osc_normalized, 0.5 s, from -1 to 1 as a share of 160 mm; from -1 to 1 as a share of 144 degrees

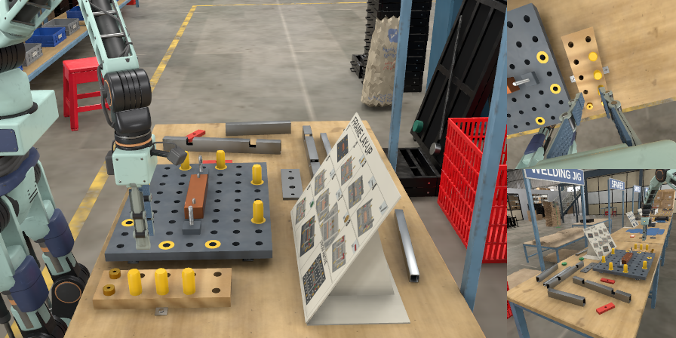R 425 -398 964, 0 1 -100, 0 -100 -1, 37. Base. Camera 634 -1331 1523, 0 91 -42, 100 -1 -2

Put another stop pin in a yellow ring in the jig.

[-0.132, -0.131, -0.224, -0.002, 0.000, 0.003, 0.46, 0.000, 0.000, 0.000]
